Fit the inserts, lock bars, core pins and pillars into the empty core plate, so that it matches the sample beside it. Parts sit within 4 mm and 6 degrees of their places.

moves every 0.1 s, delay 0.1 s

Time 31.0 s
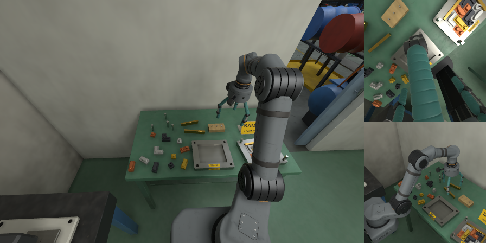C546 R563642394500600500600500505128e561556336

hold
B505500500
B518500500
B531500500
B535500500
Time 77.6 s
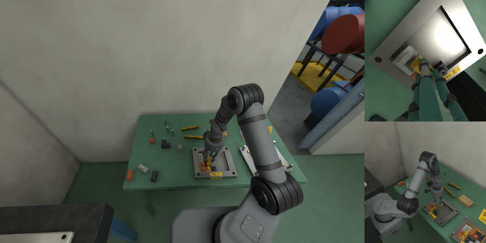C546 R539704368500600499600500506030e548575346

R500504499
R500504500
R500504500
R500504500
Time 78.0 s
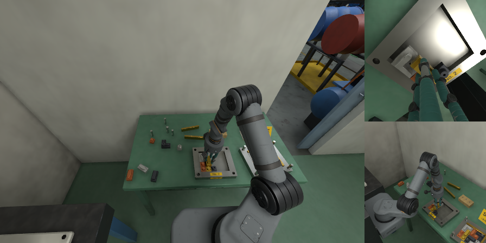C546 R539706368500600500600500506030e547577347

R500504500
R500504500
R499503499
R497502498
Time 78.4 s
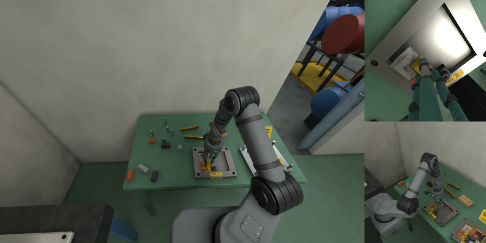C546 R539709368500600500600500506030e547579349

R496501498
hold
hold
hold
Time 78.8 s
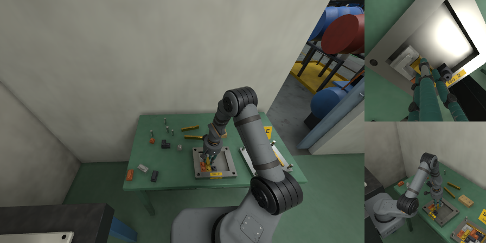C546 R538710367500600500600500505030e546580349

R500500500500500500510
R500500500500500500504
hold
hold
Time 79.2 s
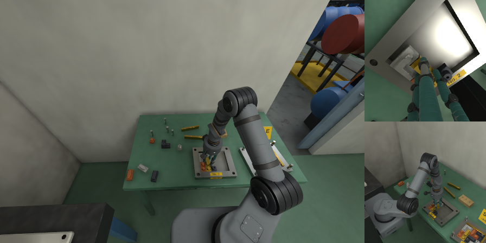C546 R538710367500600500600500506038e546580349

R500498499
R500495499
R500492500
R500489500
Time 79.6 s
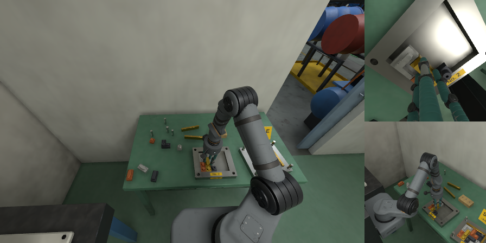C546 R538709367500600500600500505034e546579349

R500489500
R500494500
hold
hold
